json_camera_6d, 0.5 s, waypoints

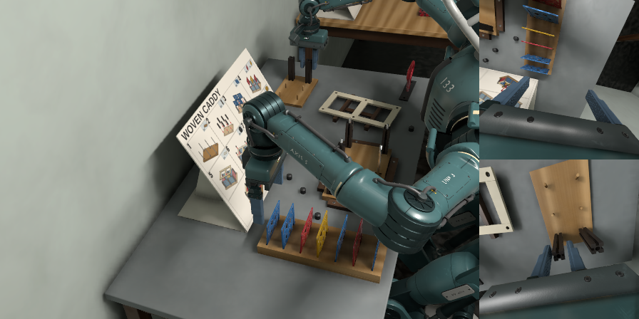R 226 -312 1732, 8 77 64, -91 -21 36, 30. L 59 77 1063, 8 77 63, -36 61 -70, 110. Base. Camera 954, -8 -77 -63
{"right": {"position": [0.226, -0.312, 1.732], "rotation": [-0.411, 0.606, -0.681, -0.908, -0.208, 0.364], "gripper": 0.030}, "left": {"position": [0.059, 0.077, 1.063], "rotation": [0.929, 0.176, -0.324, -0.361, 0.615, -0.701], "gripper": 0.110}, "base": [0.000, 0.000, 0.000]}

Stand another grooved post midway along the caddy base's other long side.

{"right": {"position": [0.227, -0.309, 1.734], "rotation": [-0.411, 0.606, -0.681, -0.908, -0.208, 0.363], "gripper": 0.000}, "left": {"position": [0.059, 0.077, 1.063], "rotation": [0.930, 0.176, -0.324, -0.361, 0.615, -0.701], "gripper": 0.110}, "base": [0.000, 0.000, 0.000]}
